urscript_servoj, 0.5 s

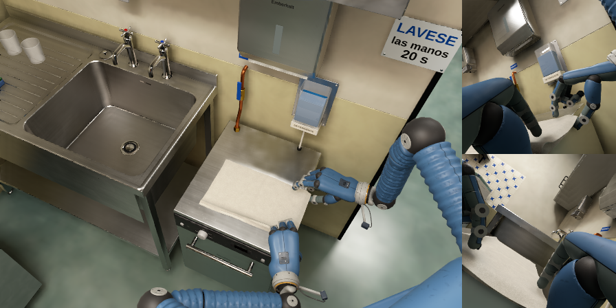R joints 107 4 -9 108 -52 82 4, 671 -161 5, 45 44 -78, 55 55 63, 30, tips 26 36 198, 27 115 200, 10 70 119, -18 64 106. L joints 60 32 63 126 -41 83 -62, 525 -29 9, 59 -40 -70, -74 9 -67, 24, tips 26 -40 198, 27 -109 200, 11 -70 118, -18 -64 106. Torso joints 173. Camera 28 428 1335, 56 -23 -80, -35 -94 2
servoj([1.8693, 0.0650, -0.1578, 1.8780, -0.9081, 1.4378, 0.0697]) # right
rq_move(205) # right
set_thumb([0.026, 0.036, 0.198]) # right
set_index([0.027, 0.115, 0.200]) # right
set_middle([0.010, 0.070, 0.119]) # right
set_ring([-0.018, 0.064, 0.106]) # right
servoj([1.0410, 0.5625, 1.1062, 2.2048, -0.7077, 1.4469, -1.0844]) # left
rq_move(215) # left
set_thumb([0.026, -0.040, 0.198]) # left
set_index([0.027, -0.109, 0.200]) # left
set_middle([0.011, -0.070, 0.118]) # left
set_ring([-0.018, -0.064, 0.106]) # left
set_torso([0.173])

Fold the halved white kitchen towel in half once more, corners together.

servoj([1.8837, 0.0705, -0.1670, 1.8976, -0.9184, 1.4459, 0.0683]) # right
rq_move(221) # right
set_thumb([0.027, 0.043, 0.198]) # right
set_index([0.027, 0.109, 0.200]) # right
set_middle([0.010, 0.070, 0.120]) # right
set_ring([-0.018, 0.065, 0.107]) # right
servoj([1.0445, 0.5651, 1.1049, 2.2226, -0.7049, 1.4576, -1.0935]) # left
rq_move(255) # left
set_thumb([0.028, -0.057, 0.195]) # left
set_index([0.030, -0.091, 0.196]) # left
set_middle([0.011, -0.069, 0.113]) # left
set_ring([-0.018, -0.065, 0.101]) # left
